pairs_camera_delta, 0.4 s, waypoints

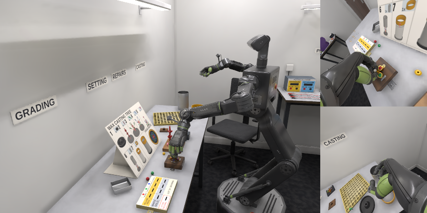R 354 -258 1906, -67 70 -22, -53 -25 81, 8, tips 18 30 106, 18 64 107, 6 43 74, -10 40 66, -21 39 59. L 82 262 1216, 5 95 31, 56 -29 78, 3, tips 15 -38 123, 25 -60 126, 6 -52 124, -10 -43 57, -22 -42 52. Base. Camera 697, -3 -95 -32

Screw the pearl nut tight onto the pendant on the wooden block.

R: position x=+0 y=+0 z=+0 rotation rx=-0.1 ry=+0.0 rz=+0.0 index index_x=+0 index_y=+0 index_z=+0 middle middle_x=+0 middle_y=+0 middle_z=+0 ring ring_x=+0 ring_y=+0 ring_z=+0 little little_x=+0 little_y=+0 little_z=+0 | L: position x=+2 y=+2 z=+2 rotation rx=+2.2 ry=+41.2 rz=+13.8 grip=-3 thumb thumb_x=+1 thumb_y=-7 thumb_z=-2 index index_x=-2 index_y=+9 index_z=-3 middle middle_x=+0 middle_y=+1 middle_z=-1 ring ring_x=-1 ring_y=+0 ring_z=-1 little little_x=+0 little_y=+0 little_z=-1 | base forward=+0 left=+0 turn_left=+0.0
